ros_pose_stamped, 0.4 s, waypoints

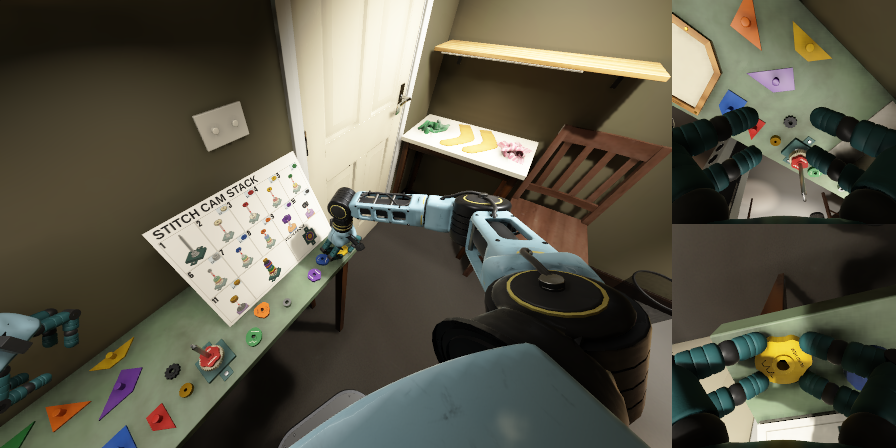R 487 -286 -8, 0 0 -100, -13 99 0, 22, tips 19 -19 109, 19 19 109, -19 20 109, -19 -20 109. L 440 321 173, 0 0 -100, 85 -53 0, 36, tips 19 26 111, 19 -26 110, -19 -26 110, -19 26 111. Base. Camera 121 -40 612, 58 -35 -74, -52 -85 0
right_pose: {position: {x: 0.4866, y: -0.2861, z: -0.0075}, orientation: {x: 0.066, y: -0.998, z: 0.001, w: 0.001}}
right_gripper: {position: 0.0217}
right_thumb: {thumb_x: 0.0186, thumb_y: -0.0194, thumb_z: 0.1088}
right_index: {index_x: 0.0186, index_y: 0.0186, index_z: 0.1088}
right_middle: {middle_x: -0.0186, middle_y: 0.0196, middle_z: 0.1087}
right_ring: {ring_x: -0.0186, ring_y: -0.0202, ring_z: 0.1087}
left_pose: {position: {x: 0.4403, y: 0.3206, z: 0.1733}, orientation: {x: 0.876, y: 0.483, z: 0.001, w: 0.002}}
left_gripper: {position: 0.0358}
left_thumb: {thumb_x: 0.0186, thumb_y: 0.0261, thumb_z: 0.1105}
left_index: {index_x: 0.0186, index_y: -0.0259, index_z: 0.1102}
left_middle: {middle_x: -0.0186, middle_y: -0.0258, middle_z: 0.1101}
left_ring: {ring_x: -0.0186, ring_y: 0.0263, ring_z: 0.1106}
base: {forward: 0.0000, left: 0.0000, turn_left: 0.000}

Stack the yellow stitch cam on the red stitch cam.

right_pose: {position: {x: 0.4877, y: -0.2861, z: -0.0009}, orientation: {x: 0.066, y: -0.998, z: 0.000, w: 0.000}}
right_gripper: {position: 0.0034}
right_thumb: {thumb_x: 0.0186, thumb_y: -0.0077, thumb_z: 0.1015}
right_index: {index_x: 0.0186, index_y: 0.0032, index_z: 0.0978}
right_middle: {middle_x: -0.0186, middle_y: 0.0027, middle_z: 0.0973}
right_ring: {ring_x: -0.0186, ring_y: -0.0040, ring_z: 0.0986}
left_pose: {position: {x: 0.4404, y: 0.3202, z: 0.1736}, orientation: {x: 0.876, y: 0.483, z: 0.001, w: 0.002}}
left_gripper: {position: 0.0356}
left_thumb: {thumb_x: 0.0186, thumb_y: 0.0259, thumb_z: 0.1100}
left_index: {index_x: 0.0186, index_y: -0.0255, index_z: 0.1102}
left_middle: {middle_x: -0.0186, middle_y: -0.0255, middle_z: 0.1102}
left_ring: {ring_x: -0.0186, ring_y: 0.0259, ring_z: 0.1106}
base: {forward: 0.0002, left: -0.0001, turn_left: 0.000}
